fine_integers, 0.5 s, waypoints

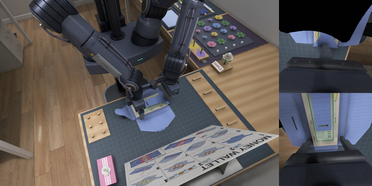R 431 -61 13, 0 1 -100, 100 2 0, 99. L 429 92 27, 0 -10 -100, -100 -1 0, 0. Base. Camera 799 -152 694, -54 16 -82, 38 92 -7
43114,-6123,1328,-22009,-22363,-58,9908,42880,9169,2679,21831,-21584,1022,0,0,0,0

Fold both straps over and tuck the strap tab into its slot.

43076,-6177,680,-22009,-22325,-36,9985,42903,8918,2514,21810,-21585,1035,0,5,2,1
